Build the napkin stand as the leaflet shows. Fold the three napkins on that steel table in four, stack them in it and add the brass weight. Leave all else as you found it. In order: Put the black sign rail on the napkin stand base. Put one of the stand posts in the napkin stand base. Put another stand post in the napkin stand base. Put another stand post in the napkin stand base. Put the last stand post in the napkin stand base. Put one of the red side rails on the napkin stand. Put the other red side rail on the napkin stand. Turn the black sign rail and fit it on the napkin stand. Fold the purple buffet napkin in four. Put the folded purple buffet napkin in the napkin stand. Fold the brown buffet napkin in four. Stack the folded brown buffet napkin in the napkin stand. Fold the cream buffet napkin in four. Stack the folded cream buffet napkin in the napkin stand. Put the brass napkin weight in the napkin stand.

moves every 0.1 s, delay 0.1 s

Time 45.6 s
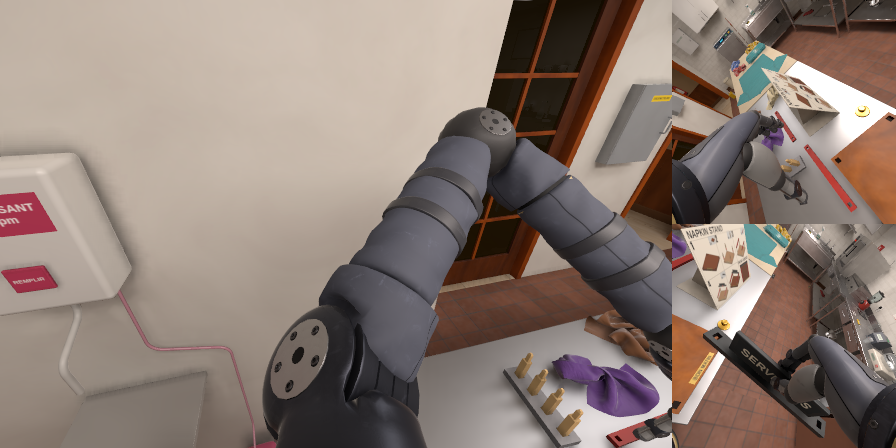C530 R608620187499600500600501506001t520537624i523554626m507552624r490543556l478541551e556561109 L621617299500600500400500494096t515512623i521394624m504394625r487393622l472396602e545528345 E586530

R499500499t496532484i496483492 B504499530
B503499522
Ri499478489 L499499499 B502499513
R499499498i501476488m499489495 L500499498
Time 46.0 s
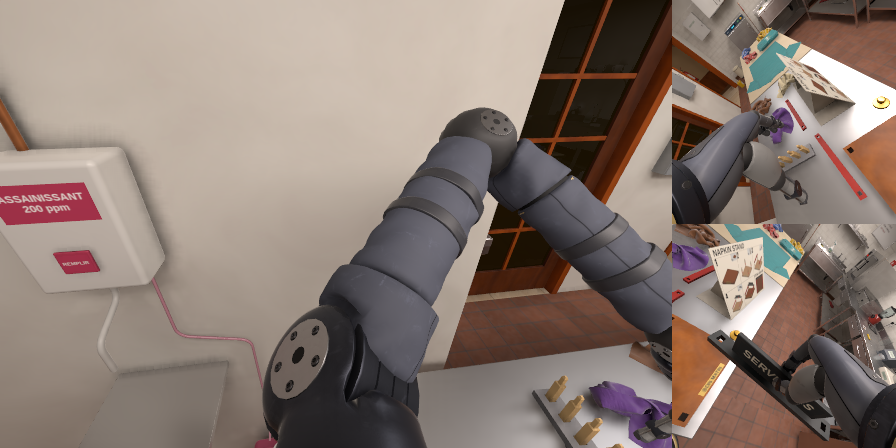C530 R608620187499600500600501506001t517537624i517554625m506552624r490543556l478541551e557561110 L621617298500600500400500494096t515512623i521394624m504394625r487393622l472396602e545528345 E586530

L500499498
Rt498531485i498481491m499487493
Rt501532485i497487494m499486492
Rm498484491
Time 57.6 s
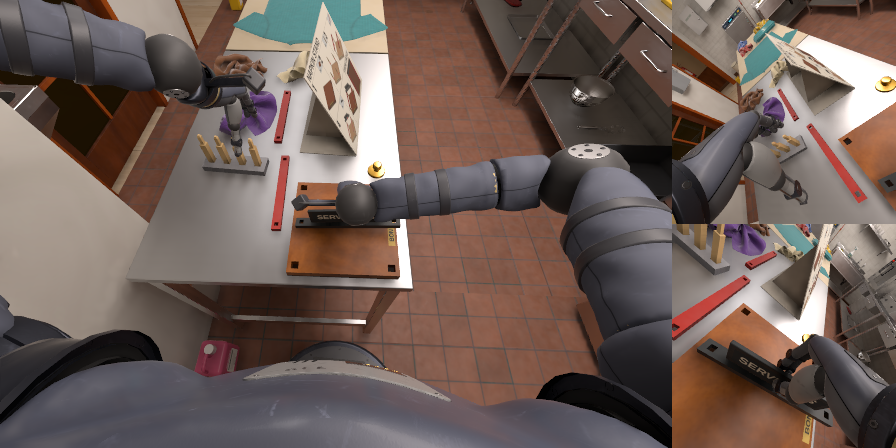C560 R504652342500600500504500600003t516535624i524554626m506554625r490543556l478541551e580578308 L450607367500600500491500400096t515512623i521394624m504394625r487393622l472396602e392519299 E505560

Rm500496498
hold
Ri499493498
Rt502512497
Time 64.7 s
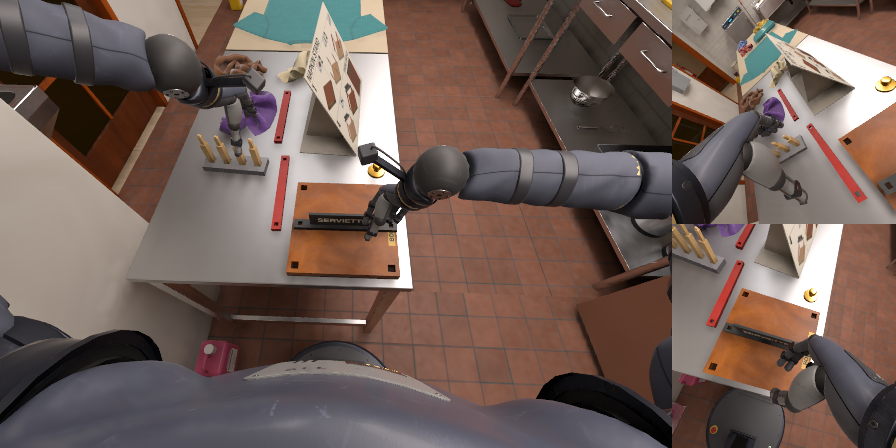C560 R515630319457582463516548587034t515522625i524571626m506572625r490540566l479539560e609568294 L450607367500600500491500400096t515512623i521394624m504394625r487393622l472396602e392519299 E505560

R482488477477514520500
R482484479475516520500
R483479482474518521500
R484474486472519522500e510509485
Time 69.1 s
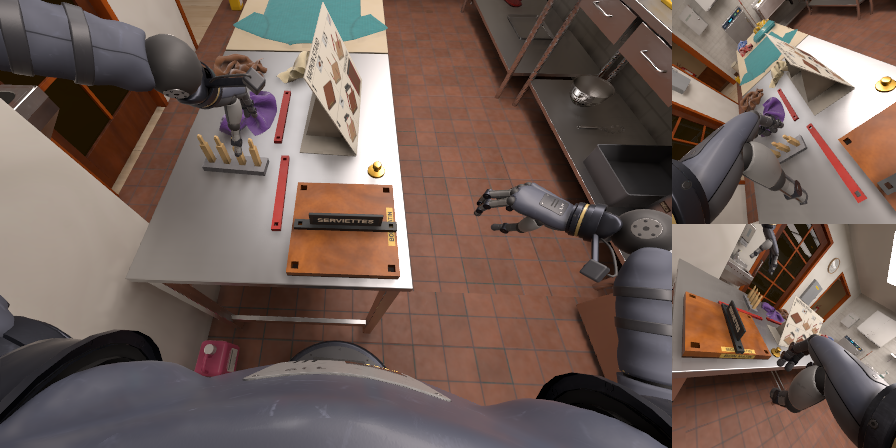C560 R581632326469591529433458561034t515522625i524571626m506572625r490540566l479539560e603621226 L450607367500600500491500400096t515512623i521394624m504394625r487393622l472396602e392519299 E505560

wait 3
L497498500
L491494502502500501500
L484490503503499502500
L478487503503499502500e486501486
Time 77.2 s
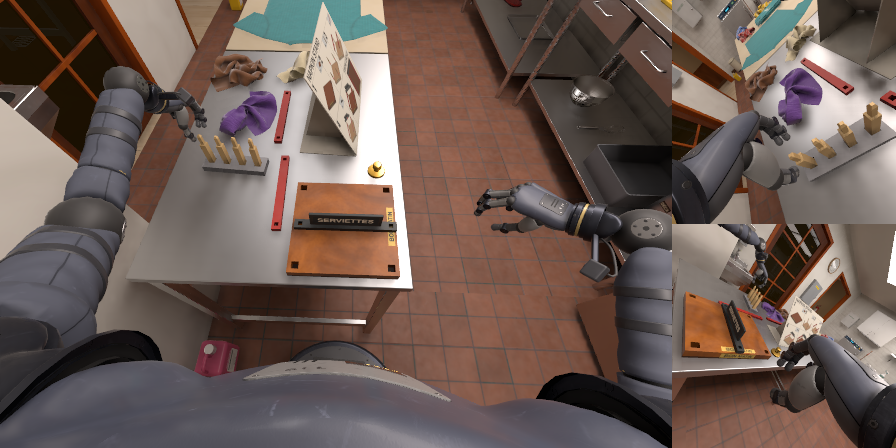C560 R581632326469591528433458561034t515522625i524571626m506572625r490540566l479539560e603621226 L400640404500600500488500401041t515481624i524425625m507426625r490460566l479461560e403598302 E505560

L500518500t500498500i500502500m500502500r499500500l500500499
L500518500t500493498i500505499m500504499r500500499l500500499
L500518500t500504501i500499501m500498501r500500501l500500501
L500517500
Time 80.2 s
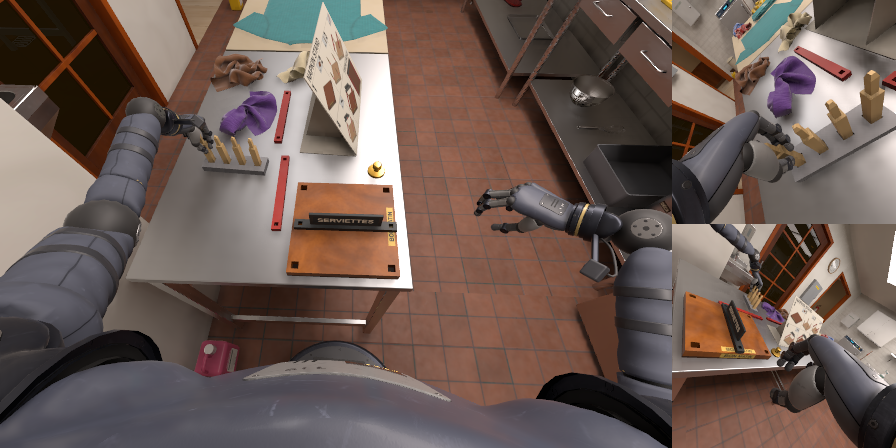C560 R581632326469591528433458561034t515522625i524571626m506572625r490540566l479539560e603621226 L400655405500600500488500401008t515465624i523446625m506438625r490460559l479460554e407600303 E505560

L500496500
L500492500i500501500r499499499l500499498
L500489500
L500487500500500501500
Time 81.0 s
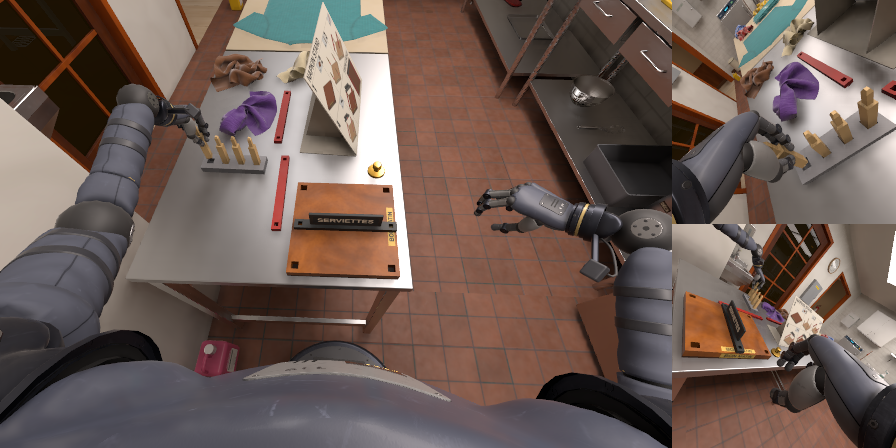C560 R581632326469591528433458561034t515522625i524571626m506572625r490540566l479539560e603621226 L400646404499600500488500401007t517464623i524446625m505439625r490457556l478458551e404600302 E505560

L500487500
L500492500t498490497i499502499m500510495
L500496500
hold
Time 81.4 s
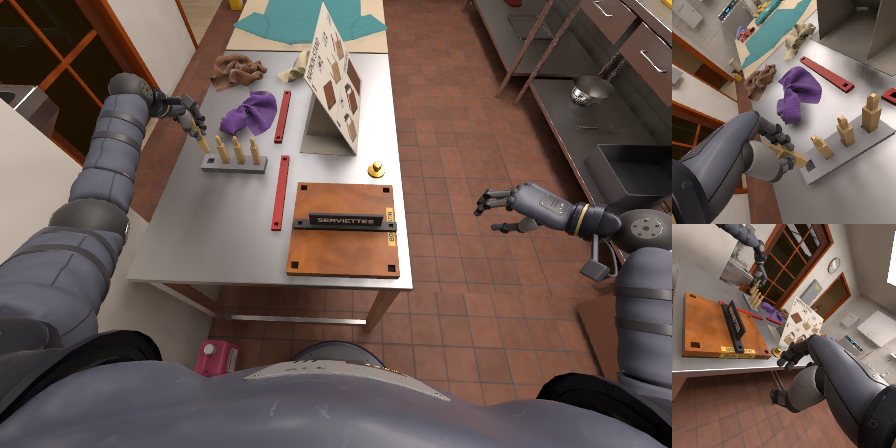C560 R581632326469591528433458561034t515522625i524571626m506572625r490540566l479539560e603621226 L400641405500600500488500401007t517465623i523446625m505439625r490457556l478458551e403599302 E505560

hold
hold
hold
hold
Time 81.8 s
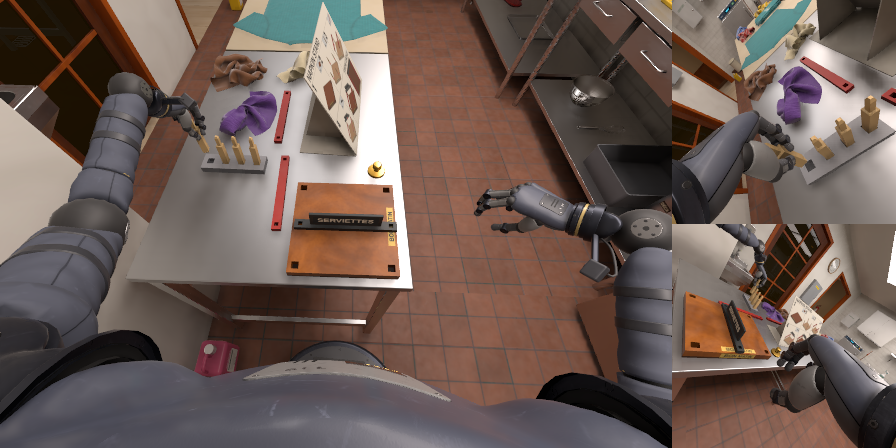C560 R581632326469591528433458561034t515522625i524571626m506572625r490540566l479539560e603621226 L400641405500600500488500401007t517465624i523446624m505439625r490457556l478458551e403598302 E505560

hold
hold
Lt497489497i500501500
hold
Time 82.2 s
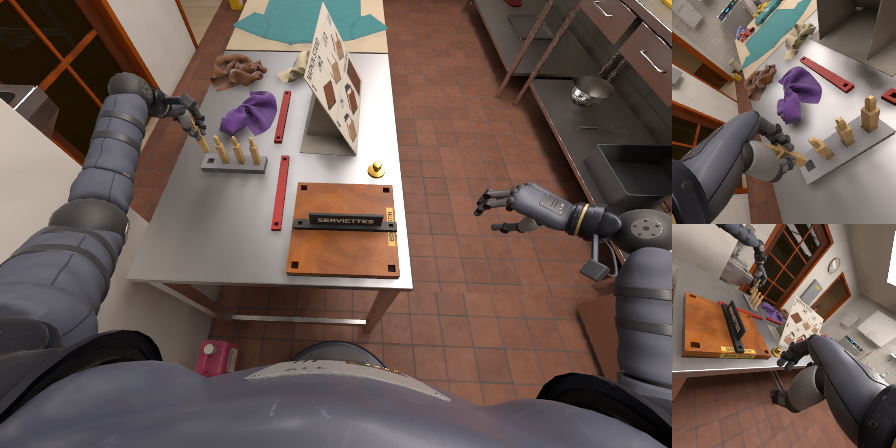C560 R581632326469591528433458561034t515522625i524571626m506572625r490540566l479539560e603621226 L400642405500600500488500401007t517465624i523446624m505439625r490457556l478458551e403598302 E505560

hold
Lt497491497i500499500m500509496
Lt497493497i500498500m500508496
hold
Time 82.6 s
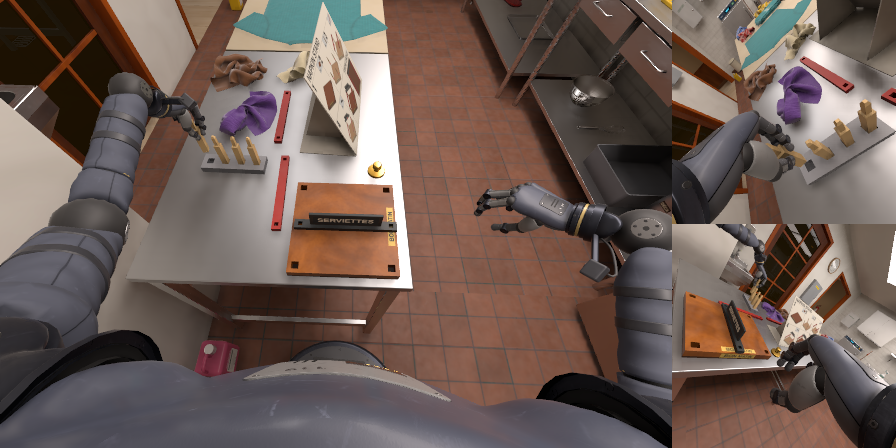C560 R581632326469591528433458561034t515522625i524571626m506572625r490540566l479539560e603621226 L400642405500600500488500401008t516465624i523446625m506439625r490457556l478458551e403598302 E505560

Lm500508497
Lm500507497
Lt497496499i500501499m501504498
Lt498497499r500501501l500500501
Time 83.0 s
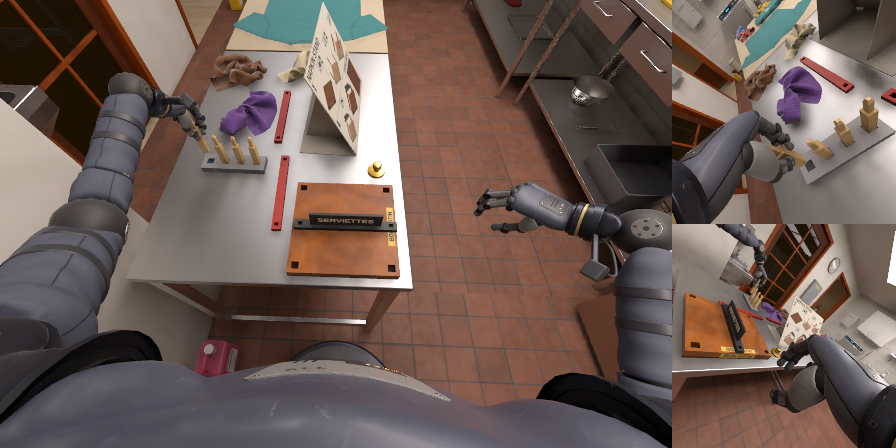C560 R581632326469591528433458561034t515522625i524571626m506572625r490540566l479539560e603621226 L400642405500600500488500401009t515466624i523444625m506439625r490457556l478458551e403598302 E505560

Li500501500m500505498r500501502
Lt499494498m500506498
Lt500492498i499501500r500499500
Lt500491498i499502500m500507498
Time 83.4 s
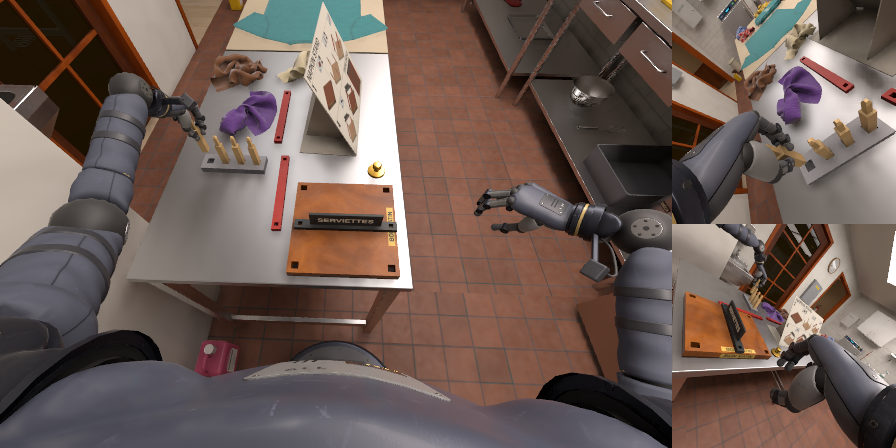C560 R581632326469591528433458561034t515522625i524571626m506572625r490540566l479539560e603621226 L400642405500600500488500401010t514467624i523445625m507439625r490458557l478458552e403598302 E505560

Lr500499499
Li500502499m499507497l501500499
hold
hold
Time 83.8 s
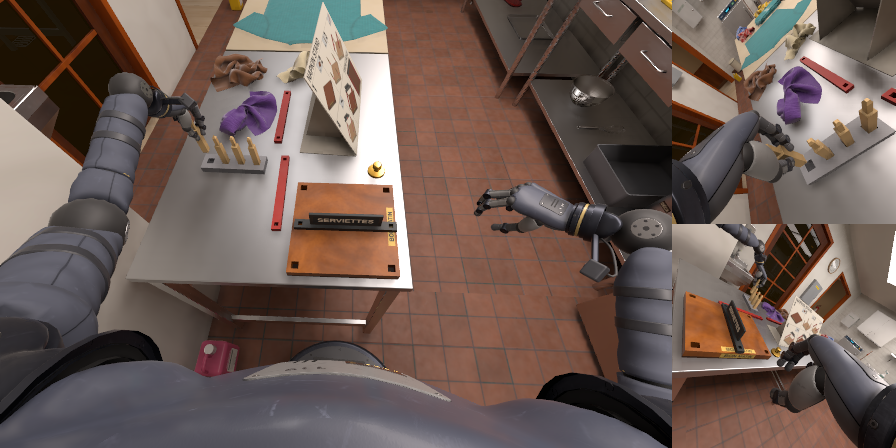C560 R581632326469591528433458561034t515522625i524571626m506572625r490540566l479539560e603621226 L400642405500600500488500401009t514467624i523446624m506439625r490457557l478458551e403598302 E505560

L499496490500499500500
L500491479
L503487468500498500500
L511486462t501490497i499502500m500508497
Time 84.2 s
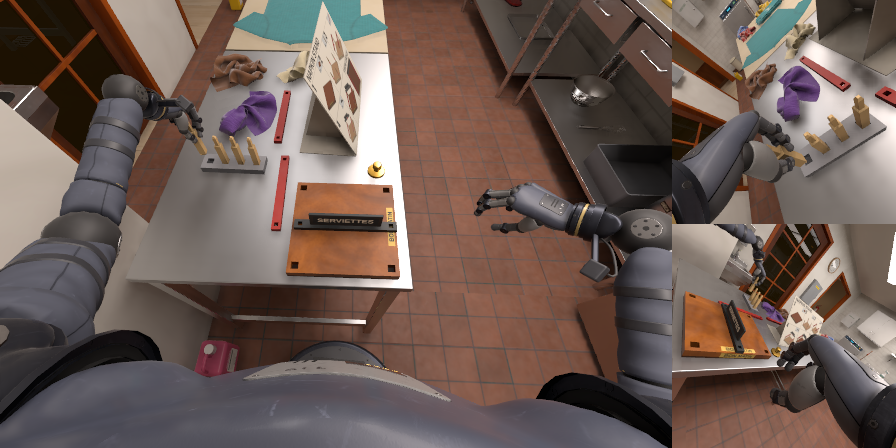C560 R581632326469591528433458561034t515522625i524571626m506572625r490540566l479539560e603621225 L400639399499600500489500401009t514466624i523446624m506439625r490457556l479458551e400601298 E505560

L526490469499499499500t501488496i499502499m500509496
L540496481499499499500i499503499
L548501489499499500500t500487496i500504499m499510496
L550502491499499500500
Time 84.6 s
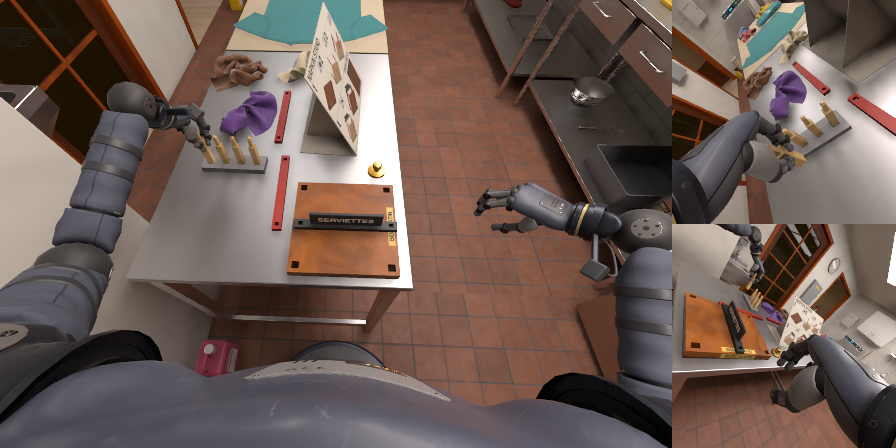C560 R581632326469591529433458561034t515522625i524571626m506572625r490540566l479539560e603621226 L413636387500600500492500400008t515466624i523446624m506439625r490457556l479458551e396608288 E505560

L549501491500499500500
L549501491500499500500
L549502491
L549501491500499499500
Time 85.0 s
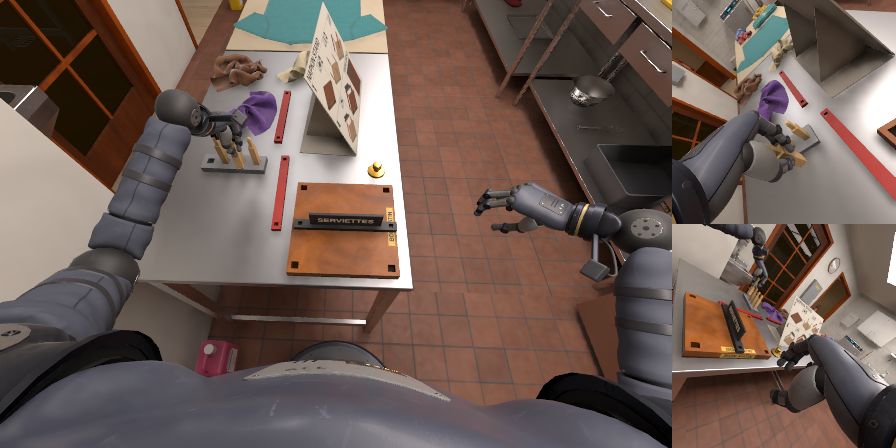C560 R581632326469591528433458561034t515522625i524571626m506572625r490540566l479539560e603621226 L434636383500600500493500400007t515465624i523448624m505439625r490457556l479458551e403613288 E505560

L549502491
L548502491499499500500
L548501492
L548501492500499500500
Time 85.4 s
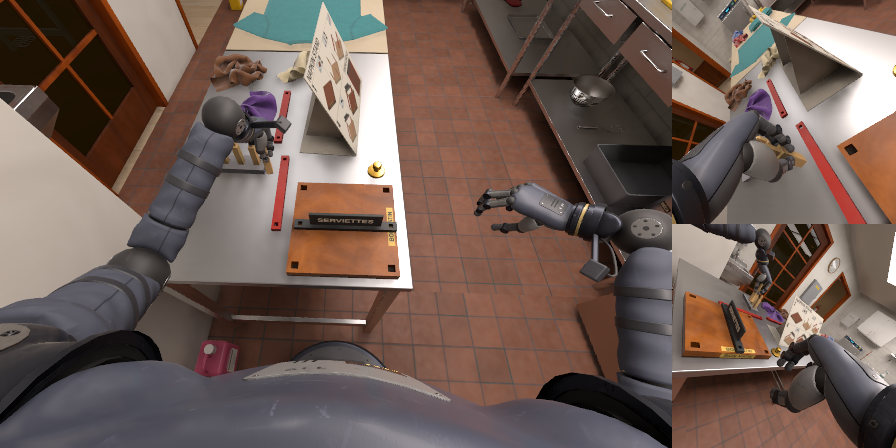C560 R581632326469591528433458561034t515522625i524571626m506572625r490540566l479539560e603621226 L455637379500600500495500400007t515465624i523448624m505439625r490457556l479458551e414617290 E505560

L546503492
L540506492500499500500
L525512495
L510516498
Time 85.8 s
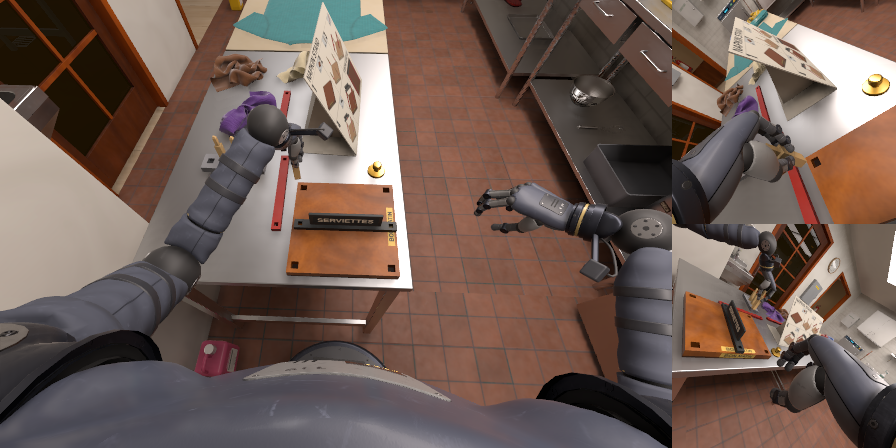C560 R581632326469591528433458561034t515522625i524571626m506572625r490540566l479539560e603621226 L474639376500600500496500400007t515465624i523448624m505439625r490457556l479458551e425620292 E505560

L501516499
L499511500
L499506500
hold
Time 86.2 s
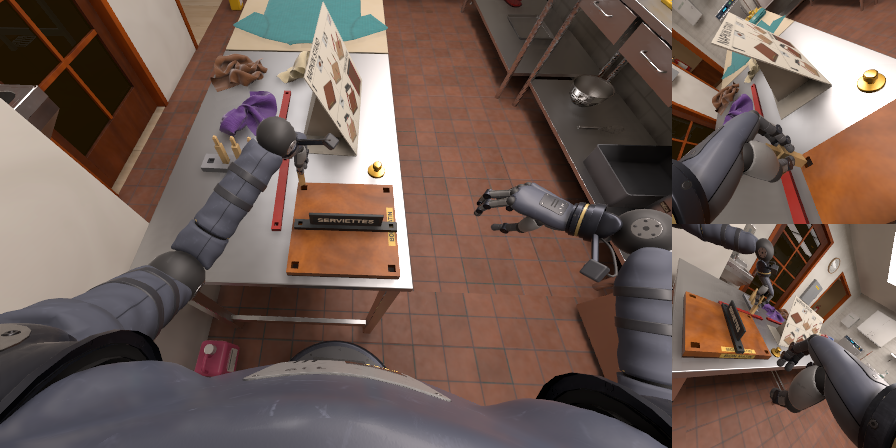C560 R581632326469591528433458561034t515522625i524571626m506572625r490540566l479539560e603621226 L475645375500600500496500400007t515465624i523448624m505439625r490457556l479458551e428622290 E505560

hold
hold
hold
L500500500501502500500
L500501500501504500500
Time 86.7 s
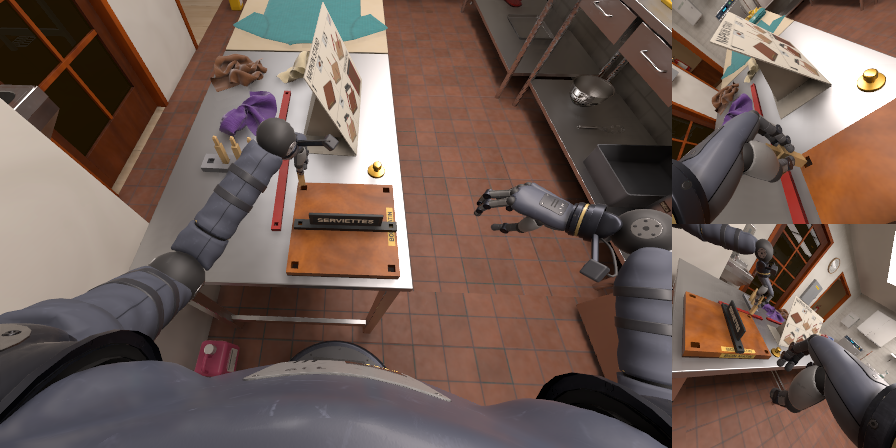C560 R581632326469591528433458561034t515522625i524571626m506572625r490540566l479539560e603621226 L475645375500600500496500400007t515465624i523448624m505439625r490457556l479458551e427622290 E505560

L501502499501507500500
L501503499501510500500
L501504499501511500500
L500504499501510500500
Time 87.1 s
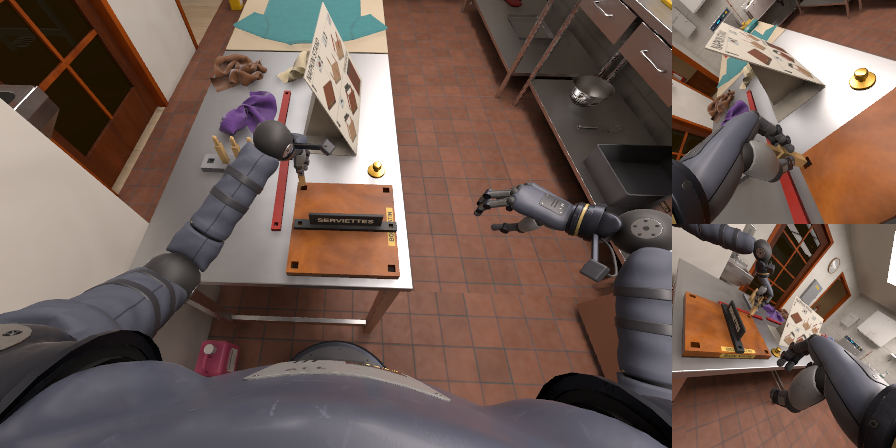C560 R581632326469591528433458561034t515522625i524571626m506572625r490540566l479539560e603621226 L475646375500600501486501401007t515465624i523448624m505439625r490457556l479458551e425622289 E505560

L500503499501508500500
L501501499501506500500
L501501499500503500500
hold
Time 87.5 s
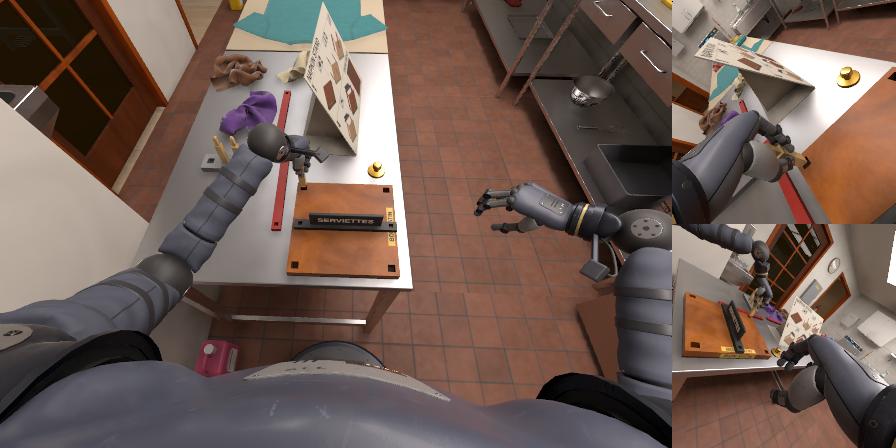C560 R581632326469591528433458561034t515522625i524571626m506572625r490540566l479539560e603621226 L476648375500600503474503404007t515465624i523448624m505439625r490457556l479458551e422621289 E505560

Lt499489496m500511495
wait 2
L500500500
L500502500
L500504500
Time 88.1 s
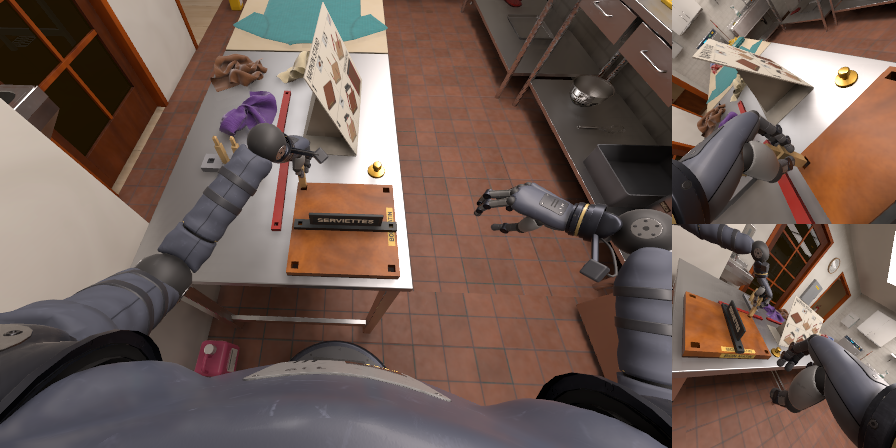C560 R581632326469591528433458561034t515522625i524571626m506572625r490540566l479539560e603621226 L476648375500600502473502404007t515466624i523448624m506439625r490457556l479458551e422621289 E505560

L500505500
L500505500
L500505500
L500505500
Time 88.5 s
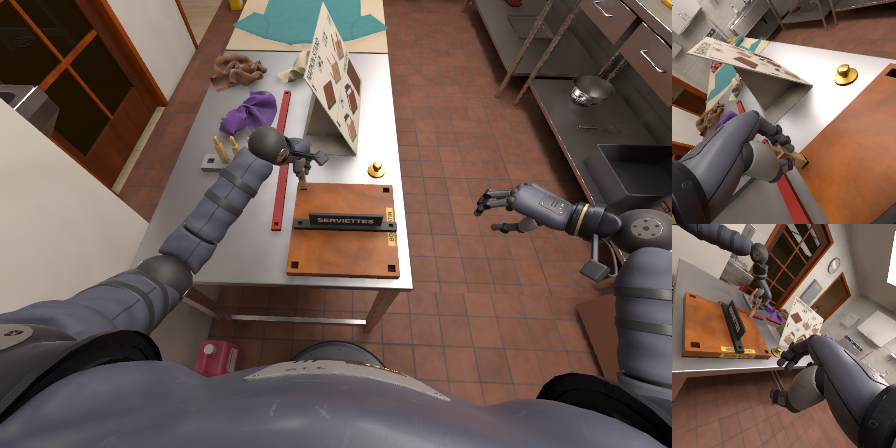C560 R581632326469591528433458561034t515522625i524571626m506572625r490540566l479539560e603621226 L476650375500600502473502404007t515466624i523448624m506439625r490457556l479458551e422621288 E505560

L500505500
L500505500
L499505500
L499505500
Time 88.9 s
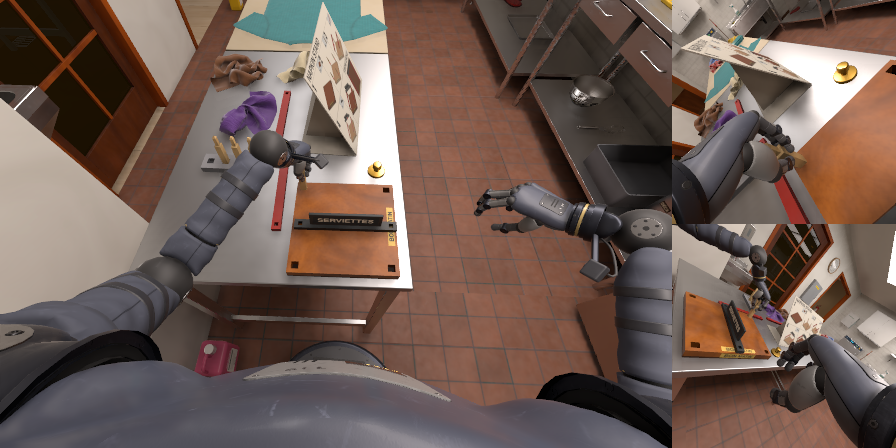C560 R581632326469591528433458561034t515522625i524571626m506572625r490540566l479539560e603621226 L476652375500600502473502404007t515466624i523448624m506439625r490457556l479458551e422622288 E505560

L500505500
L500505500
L500505500
L500504500
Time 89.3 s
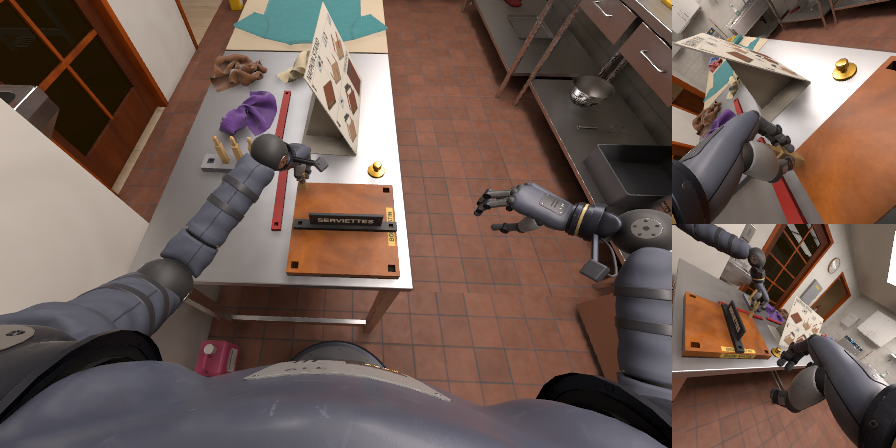C560 R581632326469591528433458561034t515522625i524571626m506572625r490540566l479539560e603621226 L475655375500600502473502404007t515466624i523448624m506439625r490457556l479458551e422622287 E505560

L500503500
hold
L499503500
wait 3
L499504500t499481493i498505497m500514493l500500501
Lt500473489i498509496m500517491
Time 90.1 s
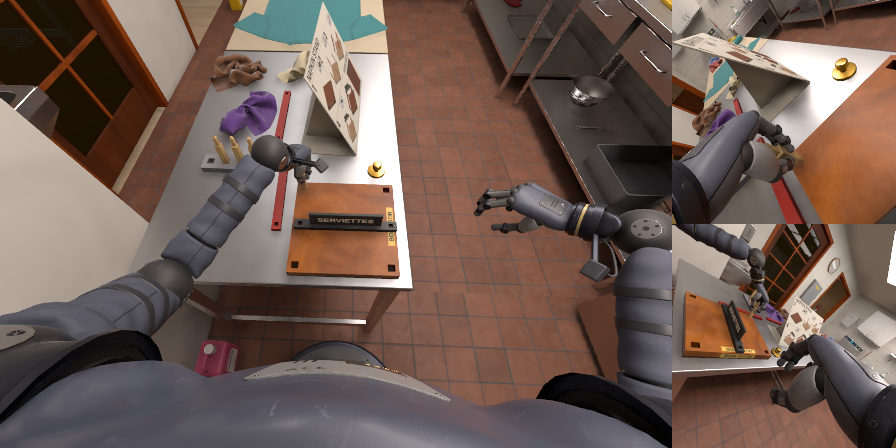C560 R581632326469591529433458561034t515522625i524571626m506572625r490540566l479539560e603621226 L476655375500600503473503404006t515466624i523449624m506439625r490457556l479458551e422623287 E505560

L499505500t501473489m499518491
L499507500
L499508500i498506497l500500499
L498509500i498503498m502519490
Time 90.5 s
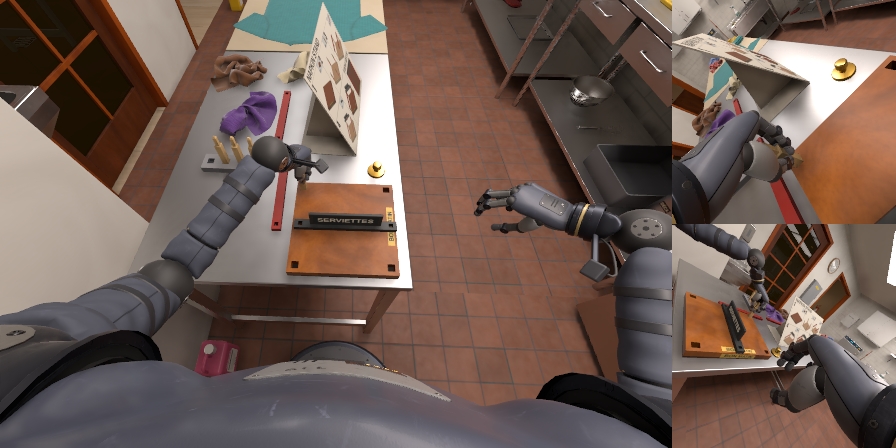C560 R581632326469591529433458561034t515522625i524571626m506572625r490540566l479539560e603621226 L476655375500600503473503404003t514464623i523452622m503439625r490457557l478458552e422623287 E505560

L498509501
L498510501
Li500502499m496517492
hold
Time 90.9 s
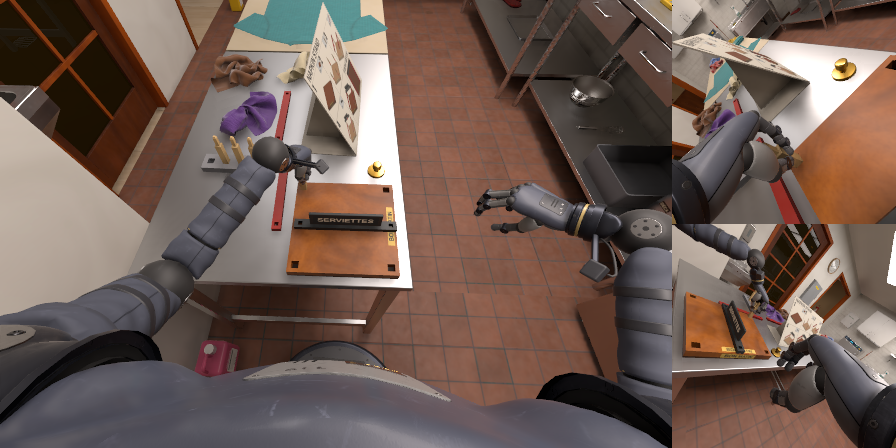C560 R581632326469591529433458561034t515522625i524571626m506572625r490540566l479539560e603621226 L476656376500600503473503404004t514465624i521453622m510439625r490457556l478458551e423623287 E505560

Lm496519490
hold
hold
L498508501t502478492i500499501m496515493r500500499e497499500
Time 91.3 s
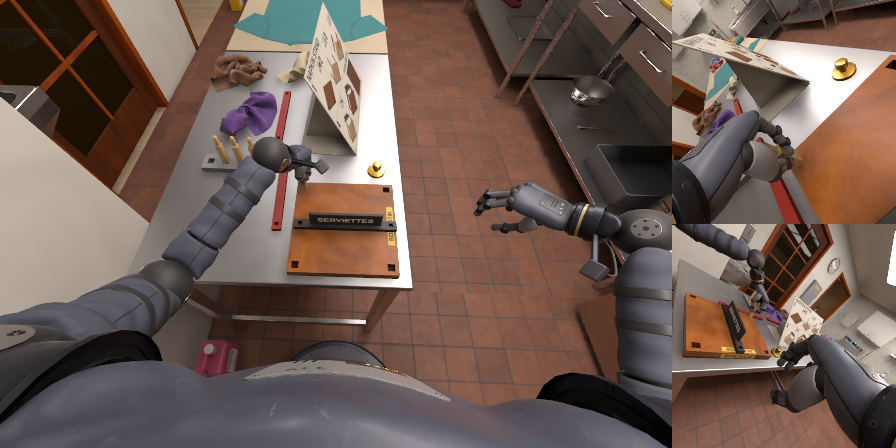C560 R581632326469591529433458561034t515522625i524571626m506572625r490540566l479539560e603621226 L476656376500600503473503404004t514465624i522453622m510439624r490457556l478458551e423623287 E505560

L498506501t501482494i500497502m495514494
L498504501t501485495i501496502m496513495
L498502501t501487496i501496501m498512495
L498500501t502489496
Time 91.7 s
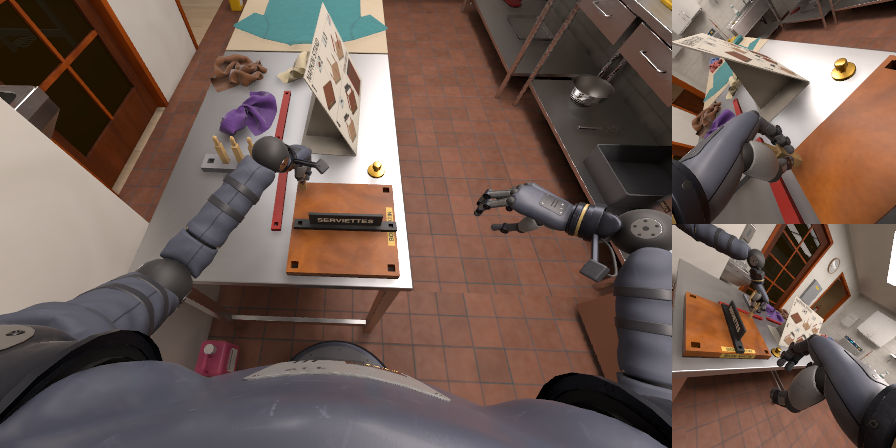C560 R581632326469591529433458561034t515522625i524571626m506572625r490540566l479539560e603621226 L476655375500600503473503404006t514465624i523449624m506438625r490457556l478458550e422622287 E505560

L498498500t501491497i499501499m499511495
L499497500
L499497501t500496499i500500501m499509496
L500497501t501494498m500510496
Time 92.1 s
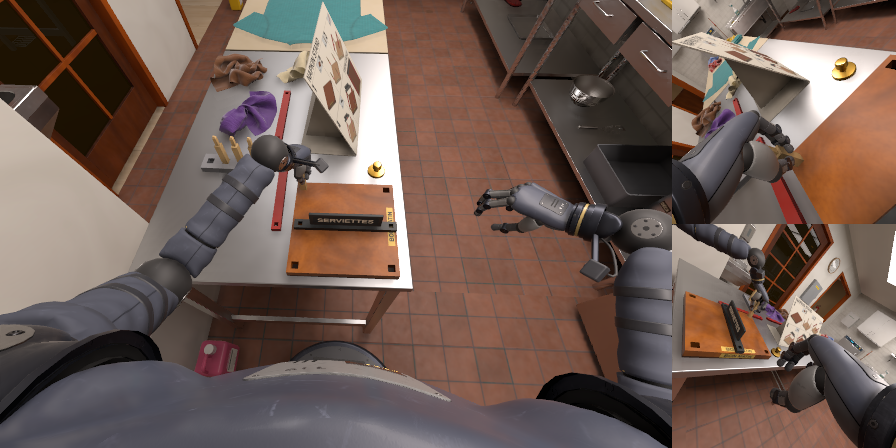C560 R581632326469591528433458561034t515522625i524571626m506572625r490540566l479539560e603621225 L476655375500600502473502404007t515465624i522449623m506438625r490457556l478458550e422622287 E505560

Lt501492498i501500500
Lt501495499i500499500m500506498
Lt500496499i500498500m500504499r500501501l501500501
Lr500501502l501501502
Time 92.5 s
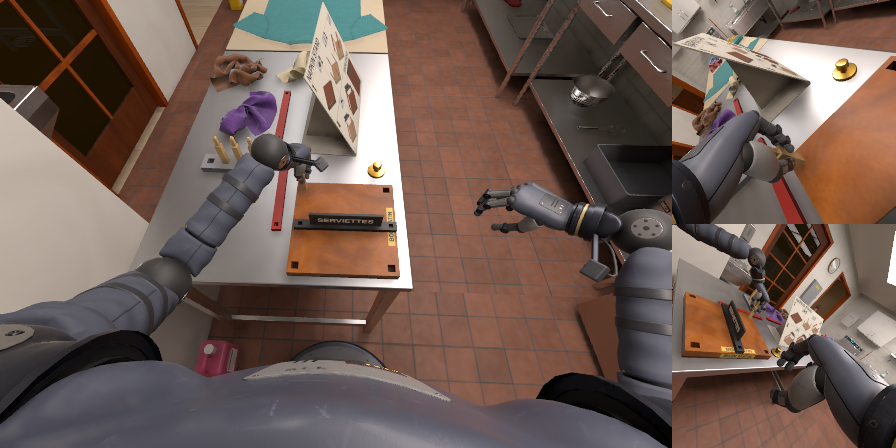C560 R581632326469591528433458561034t515522625i524571626m506572625r490540566l479539560e603621226 L476654375500600502473502404008t515467624i523448624m506439625r490457556l478458550e422622287 E505560

Lr500501503
Ll500501502
hold
Lt500494499m499506498l500500501
Lt501489497i500503499m499508496
L500501499t501485495i499505498m499510495r499500499l500499499
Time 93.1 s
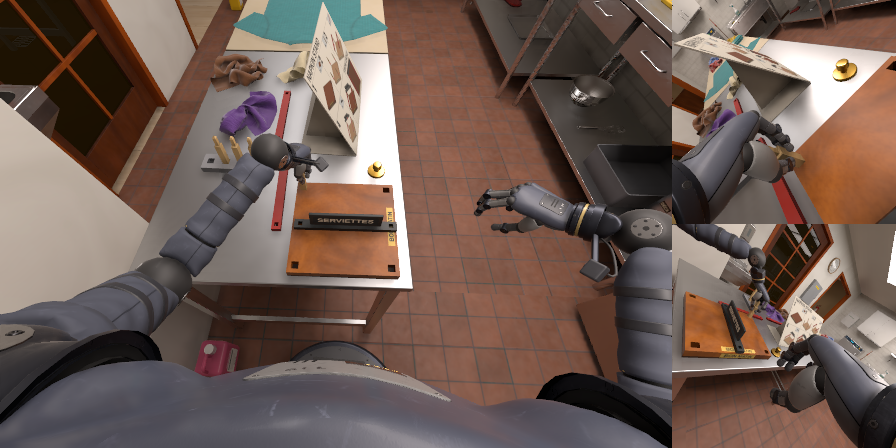C560 R581632326469591528433458561034t515522625i524571626m506572625r490540566l479539560e603621226 L476654375500600502473502404009t515467624i523446624m507439625r490458559l478460553e422622287 E505560

L499503499r499499498
L499504500m499511495l500499498
L499505500t502483495i499503499m499513495r500499498
L500505500t502480492i499505498m499515493
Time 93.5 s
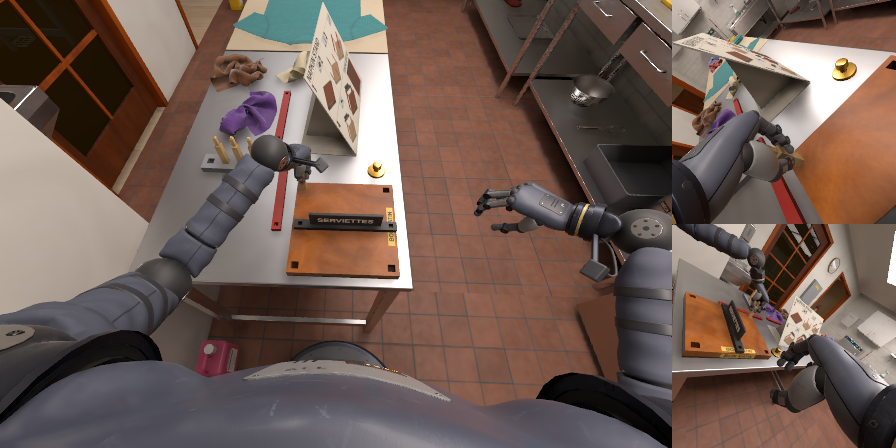C560 R581632326469591529433458561034t515522625i524571626m506572625r490540566l479539560e603621226 L475655375500600502473502404006t515465624i522450623m506439625r489457557l478459552e422622287 E505560

L499505500t503477491i499506498m500516493
Lt503474489i499507497m500518492
L499505500t504471487i499507497m500520490
Lt503470486
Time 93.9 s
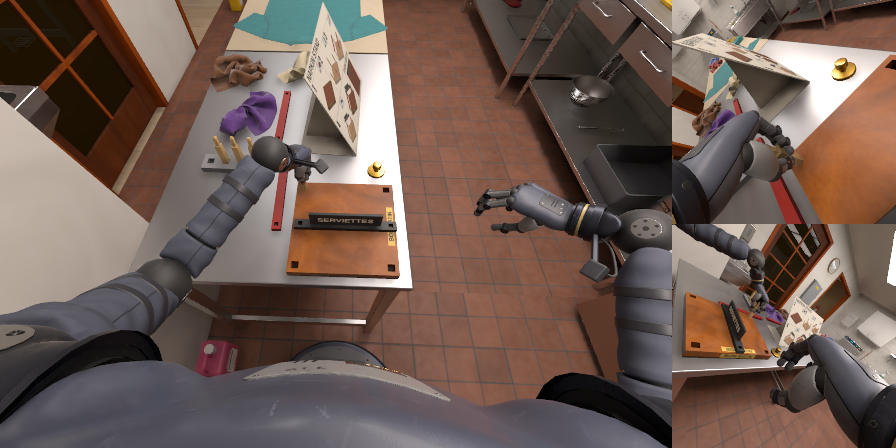C560 R581632326469591529433458561034t515522625i524571626m506572625r490540566l479539560e603621226 L476655375500600503473503404004t515464624i522452623m506439625r490457556l478458551e422622287 E505560

L499505500
L499505500m495521489
hold
hold
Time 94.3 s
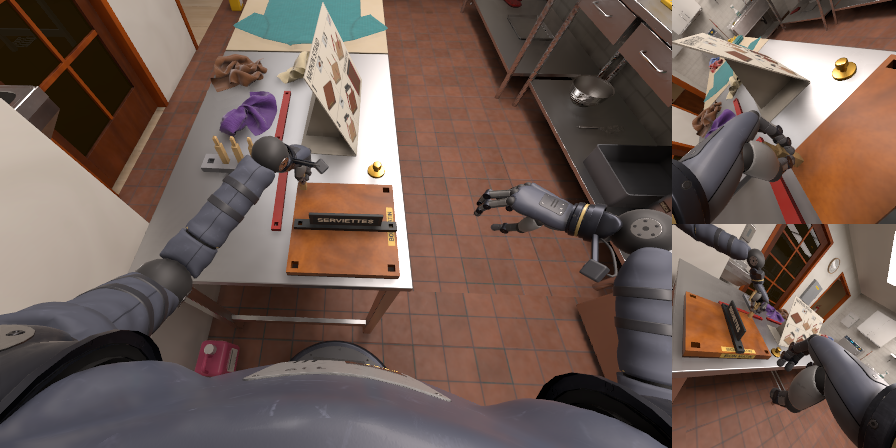C560 R581632326469591529433458561034t515522625i524571626m506572625r490540566l479539560e603621226 L476655375500600503473503404003t516464624i523452622m508438625r490457556l478458551e422622287 E505560

L498505501t505471486i499503498
L497506502
L497507502
L497508501
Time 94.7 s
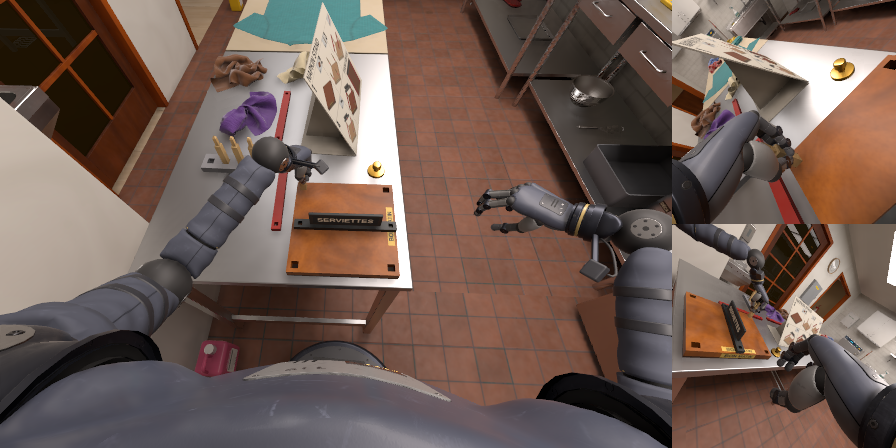C560 R581632326469591529433458561034t515522625i524571626m506572625r490540566l479539560e603621226 L476656375500600503472503404001t514463623i522455621m500439625r490457556l478458551e422622287 E505560

L498509501t504473487i498505497
L497510502
L497511502
L497512501
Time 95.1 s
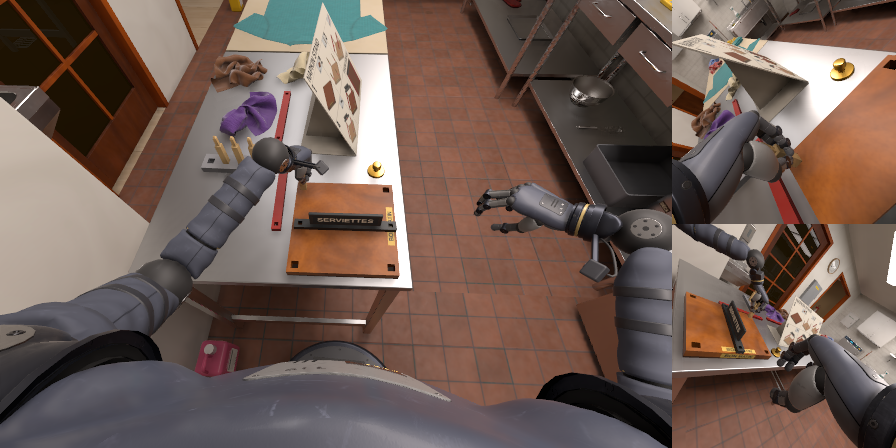C560 R581632326469591529433458561034t515522625i524571626m506572625r490540566l479539560e603621227 L476656375500600503472503404001t514463623i521455621m500439625r490457556l478458551e422623287 E505560

L497513501
Lt505470486m505517493
L496514501
hold
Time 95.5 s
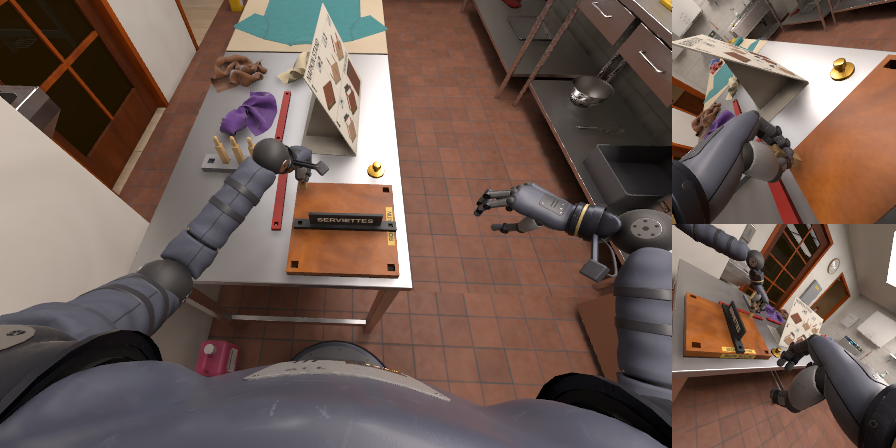C560 R581632326469591529433458561034t515522625i524571626m506572625r490540566l479539560e603621227 L476656376500600504472504404001t515463623i521455620m501439624r490457556l478458551e422623288 E505560

L497514501
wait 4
L497513501t503476490i500502500m501516493
L497511501t503479492i500500501m501514494
L497509501t502482493i500499501m501513495
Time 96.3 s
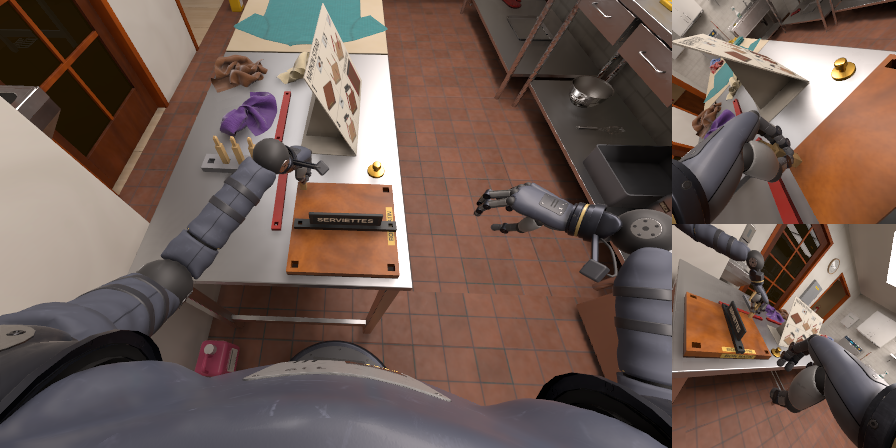C560 R581632326469591529433458561034t515522625i524571626m506572625r490540566l479539560e603621227 L476656376500600504473504404001t515462623i521455621m504438626r490457556l478458551e422623288 E505560

L497507501t502484494i500499500m501513495
L498505501t501486495i500499500m501512495
L498502501t501487496i500499501m501512496
L498500500t501488496i500498501m500511496
